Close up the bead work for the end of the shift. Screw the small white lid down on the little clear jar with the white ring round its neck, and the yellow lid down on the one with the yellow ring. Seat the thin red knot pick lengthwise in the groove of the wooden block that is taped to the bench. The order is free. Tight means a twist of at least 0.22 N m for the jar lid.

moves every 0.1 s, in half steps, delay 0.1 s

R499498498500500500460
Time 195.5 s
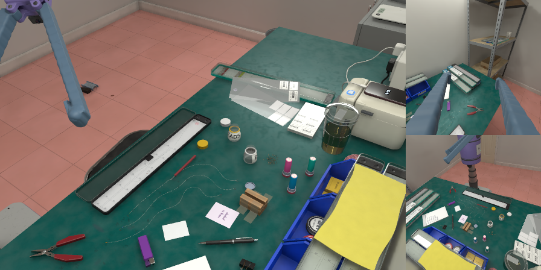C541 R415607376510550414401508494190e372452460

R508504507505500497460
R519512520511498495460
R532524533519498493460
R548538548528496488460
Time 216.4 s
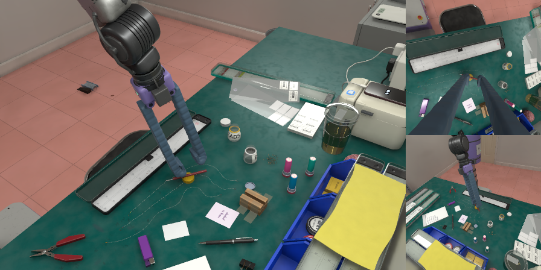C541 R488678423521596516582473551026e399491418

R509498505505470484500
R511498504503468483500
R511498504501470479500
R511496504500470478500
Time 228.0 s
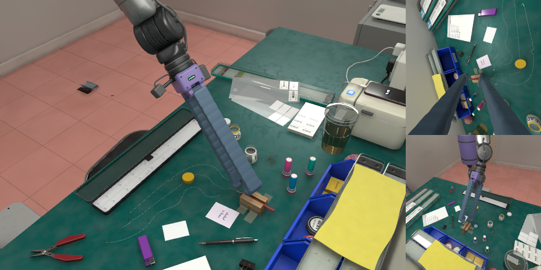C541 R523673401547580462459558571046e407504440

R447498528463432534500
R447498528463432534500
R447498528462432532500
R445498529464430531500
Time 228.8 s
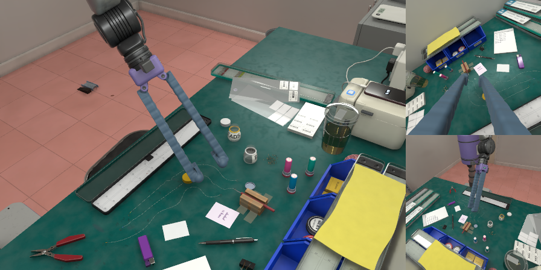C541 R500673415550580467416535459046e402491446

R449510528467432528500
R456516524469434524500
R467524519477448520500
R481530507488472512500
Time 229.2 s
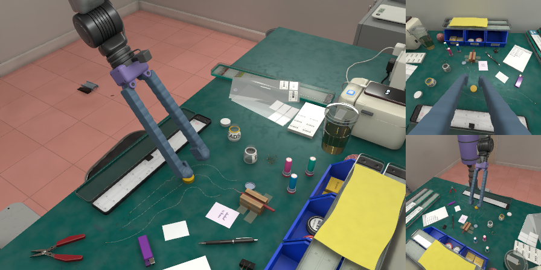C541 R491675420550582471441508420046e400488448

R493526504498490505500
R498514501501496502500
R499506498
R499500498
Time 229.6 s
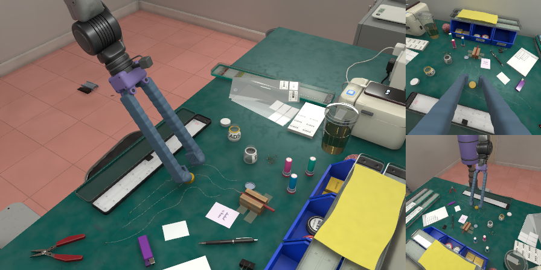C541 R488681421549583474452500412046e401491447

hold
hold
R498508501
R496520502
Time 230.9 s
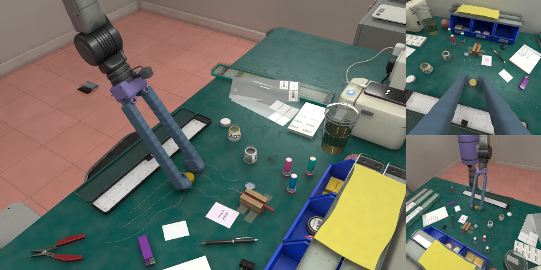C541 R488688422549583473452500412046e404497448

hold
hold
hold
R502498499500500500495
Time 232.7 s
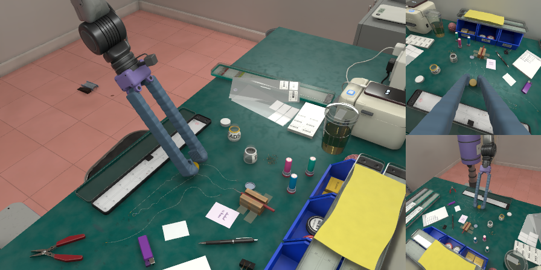C541 R491683428551582473455498411032e403494455

R541476582496490497500
R540476581502490499500
R541476582504490500500
R541476582507490501500
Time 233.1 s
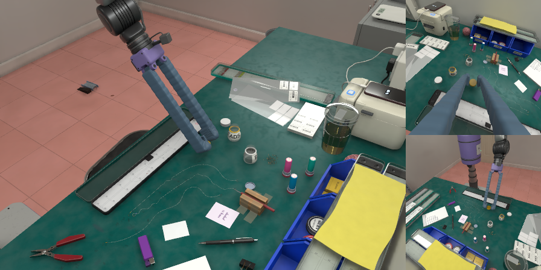C541 R501678448552581473462494408032e401495467

R538478573507492501500
R531480563509492500500
R521484543508494498500
R515490526506496499500
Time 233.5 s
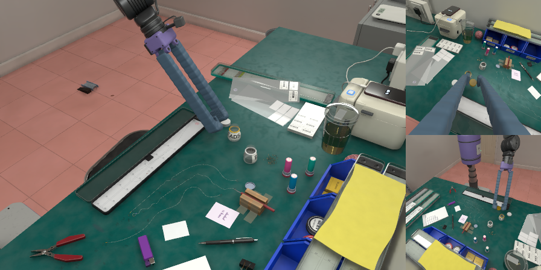C541 R509674465553582479467497406032e399494473

R509492513
R503494505
R500496500502498499500
hold
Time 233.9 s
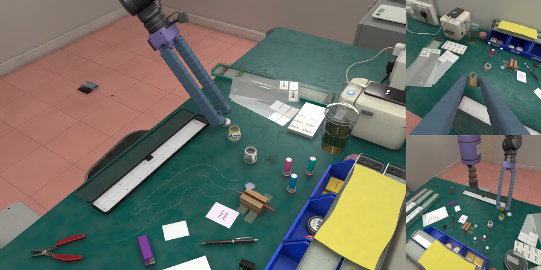C541 R511673469553583482469500405032e399494473

hold
hold
hold
hold
hold
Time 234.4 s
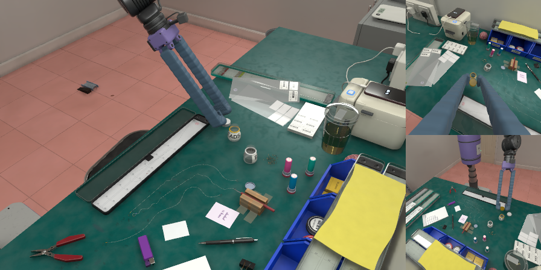C541 R511673469553583483469500405032e399494472

R499496498
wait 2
R513496496
R527496491498500501500
R537498489
R541498489
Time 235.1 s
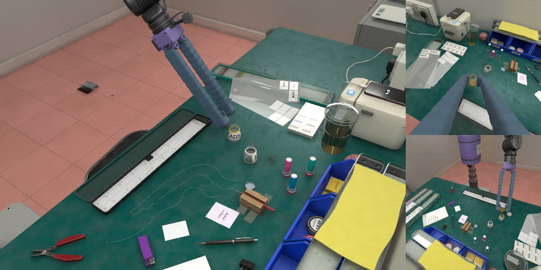C541 R514673468553583482469500405032e400495472

R539498489
R532500493
R518504496
R508506498
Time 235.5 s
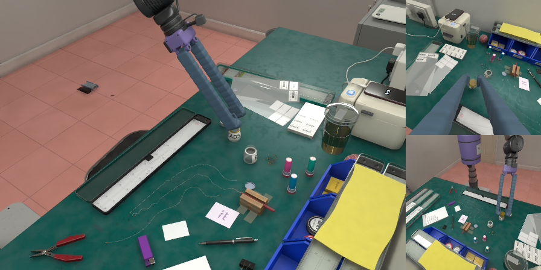C541 R522674466552583482469499405032e402500470

R504506498
R500504500
R499504498
R499504498
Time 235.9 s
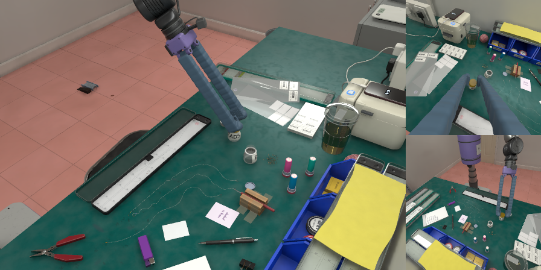C541 R523676466553583482469499405032e403502470

R499504498
R498504501
hold
hold
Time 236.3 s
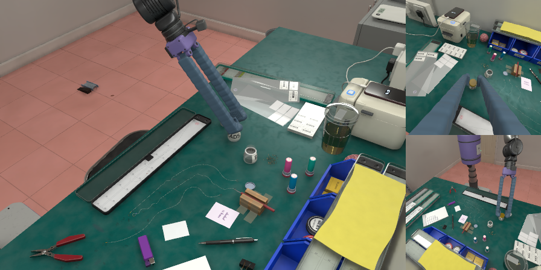C541 R523677466553583482469499405032e403503470

hold
R499500498501500502520
hold
R499498498
hold
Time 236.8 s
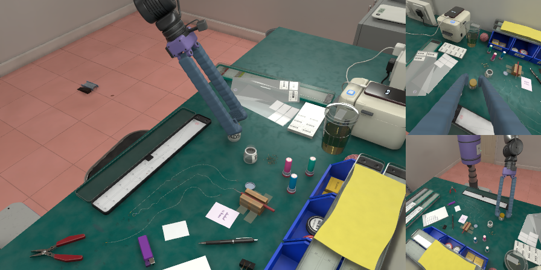C541 R523678466552583482469499405052e404503470

R497502499
R496514500
R494526501
R490534503
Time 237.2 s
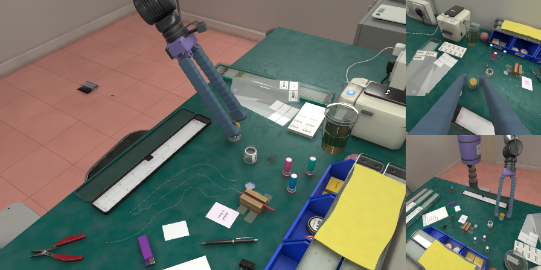C541 R522679466552583482469499405052e404504470

R489534501
R494526501
R496512500
hold
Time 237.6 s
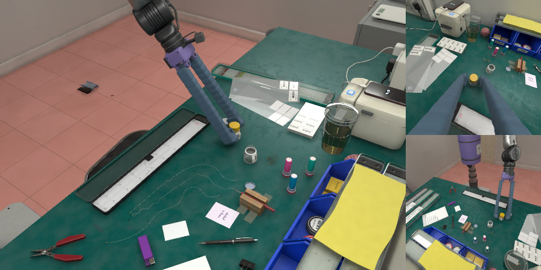C541 R521686466552583482469499405052e405510471

hold
hold
R500498500500500500480
hold
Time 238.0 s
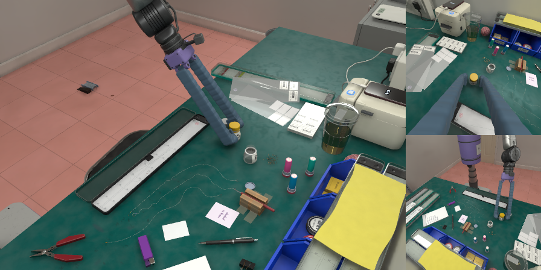C541 R520687466552583482469499405052e406510471

hold
hold
hold
R499496498502500499493
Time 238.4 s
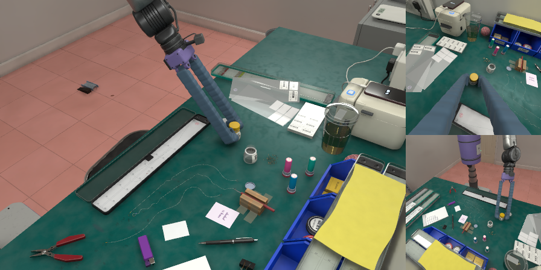C541 R521687466552583482469499405037e406510471

hold
R499496498500500500504
hold
hold
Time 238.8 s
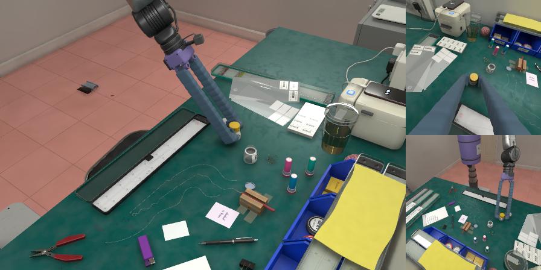C541 R521687466553583483469500405037e406510471

hold
R495484498
R488474493
R468478485499500498500
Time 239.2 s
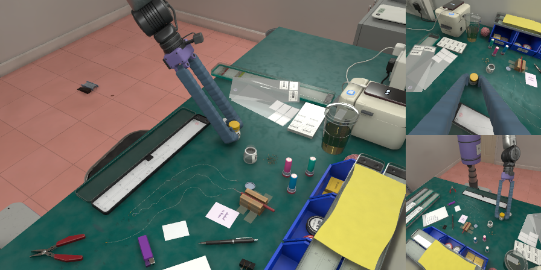C541 R520686466553583483469500405037e405509471

R453494477
R464506482498502501500
R481514489
R491516495
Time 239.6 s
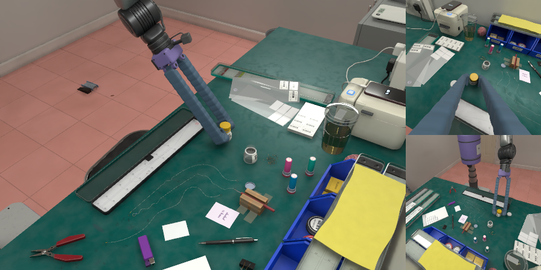C541 R513685463554582482469500405037e404504470

R497510499
R500502500
hold
hold
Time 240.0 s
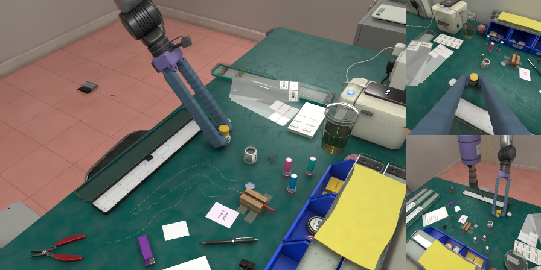C541 R512687462553583481468499405037e404506470

R500498500
hold
hold
hold
R499496498
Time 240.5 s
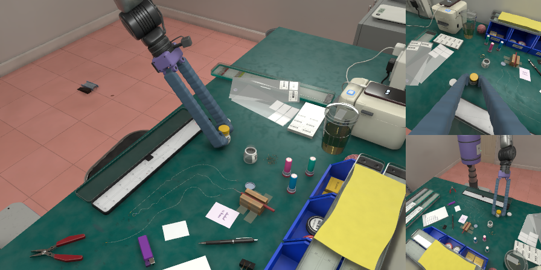C541 R512687462553583481468499405037e404506470

hold
hold
hold
R500498500500500500515
hold
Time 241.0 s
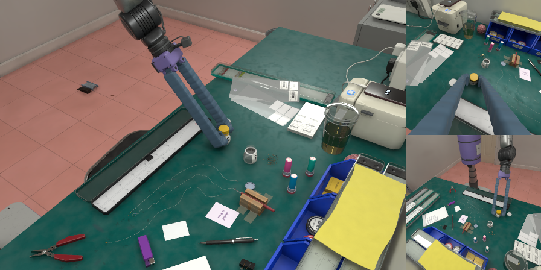C541 R512687462553583481468499405038e404506470

hold
hold
R499492498
R499476498
R499458498499500498500
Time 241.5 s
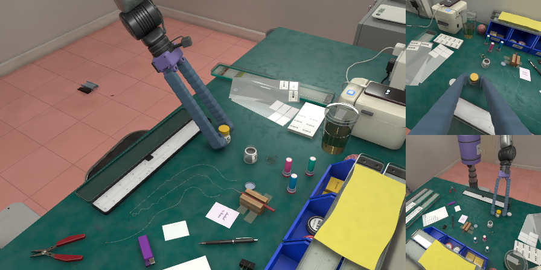C541 R512687462553583481468499405052e404506470

R499442498493500499500
R499440498483502502500
R501454497475504503500
R498474496472504507500
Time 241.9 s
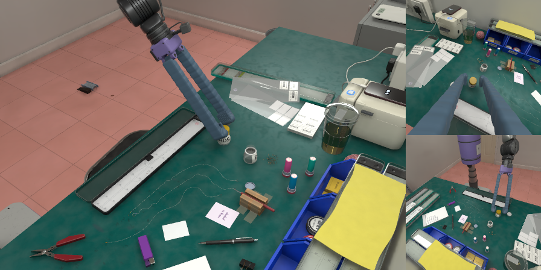C541 R513678462553582479469496405052e401499473

R500480496473506509500
R498478496475510512500
R497478499479510517500
R496480497490512521500
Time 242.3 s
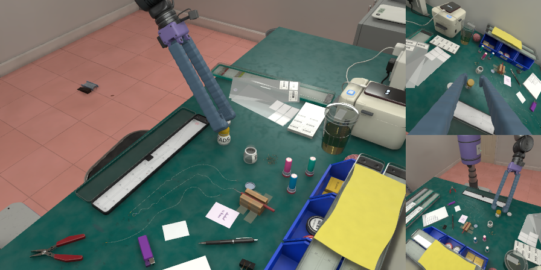C541 R513672462548579462466476409052e400503483

R498480496500512522500
R499486498508510525500
R500502500516508528500
R500512500524504526500
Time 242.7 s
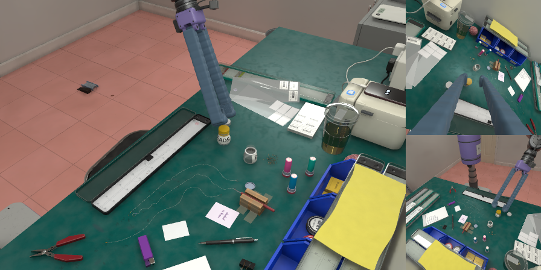C541 R512668461528585455464466413052e403511483

R499516498529500522500
R499512498529498519500
R501514497533496517500
R502512499534494514500
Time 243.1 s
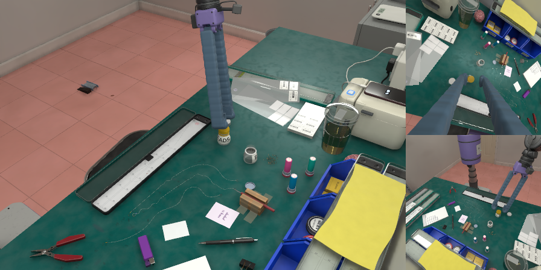C541 R512671462510595471468476408052e408520471

R499508498533494513500
R501506497529494508500
R501506497522496505500
R498502496514498502500
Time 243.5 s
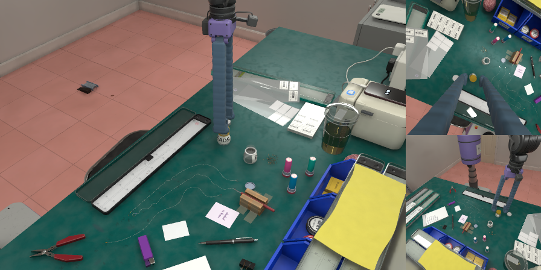C541 R512674463502600493474494404052e412526458

hold
R499498498504500500500
hold
hold
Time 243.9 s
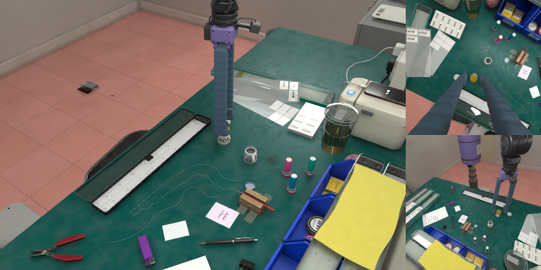C541 R512675463501600500475500403052e412527453

hold
hold
hold
R498496496498500501464
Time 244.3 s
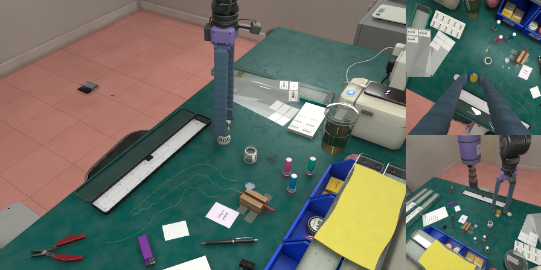C541 R512675462500600501475501403052e413527453

hold
R499498498
R499500498
R499502498
